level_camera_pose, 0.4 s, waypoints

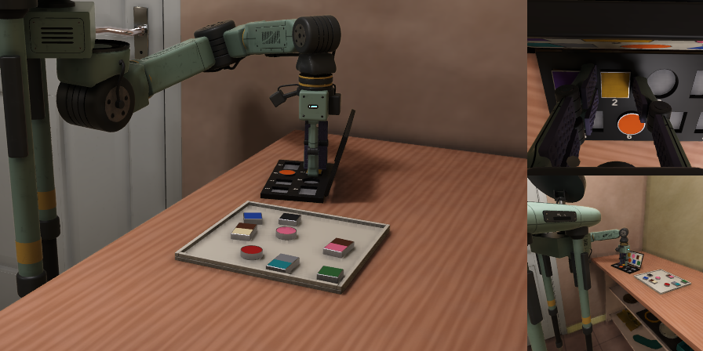R 108 427 1424, 3 100 -1, -16 0 -99, 35. Base. Camera 1276, 1 30 95, 100 -2 0
R527607606503600499484500401035 B500500500

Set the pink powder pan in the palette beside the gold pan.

R526600604503600499484499401040
